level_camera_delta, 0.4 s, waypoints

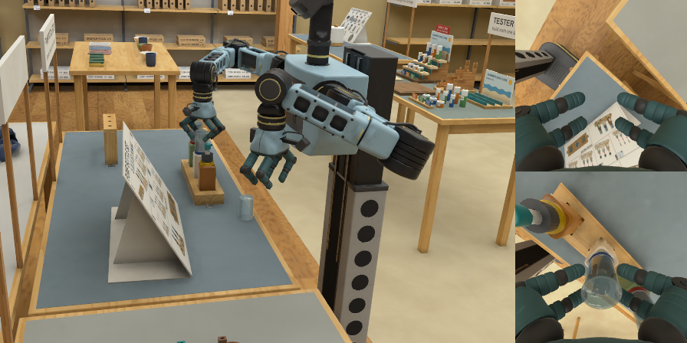R -150 576 1773, 0 100 -1, -86 0 51, 35, tips 19 -26 110, 19 26 110, -19 26 110, -19 -26 110. L 46 477 1172, 0 100 -1, -56 0 -83, 36, tips 19 26 110, 19 -26 110, -19 -26 110, -19 26 110. Base. Camera 728, 2 35 94, 100 -5 0

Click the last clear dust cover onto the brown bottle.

R504463494500500500502t500499501i500501500m500501500r500499500 L500500500t500500500i500500500m500499500r500500500
